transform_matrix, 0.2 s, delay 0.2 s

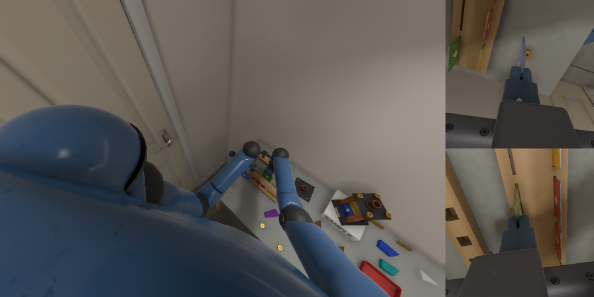R 565 -14 96, 0 0 -100, -97 25 0, 2. L 452 106 199, 1 0 -100, -100 9 -1, 2. Base. Camera 92 36 945, 48 28 -83, 51 -86 0
right matrix: -0.246 -0.969 0.001 0.565 -0.969 0.246 0.000 -0.014 0.000 -0.001 -1.000 0.096; gripper: 0.002
left matrix: -0.089 -0.996 0.005 0.452 -0.996 0.089 -0.002 0.106 0.002 -0.005 -1.000 0.199; gripper: 0.002
base: 0.000 0.000 0.000

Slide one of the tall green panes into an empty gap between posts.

right matrix: -0.246 -0.969 0.000 0.539 -0.969 0.246 -0.001 -0.058 0.001 0.000 -1.000 0.145; gripper: 0.000
left matrix: -0.089 -0.996 0.006 0.451 -0.996 0.089 -0.002 0.106 0.002 -0.006 -1.000 0.200; gripper: 0.001
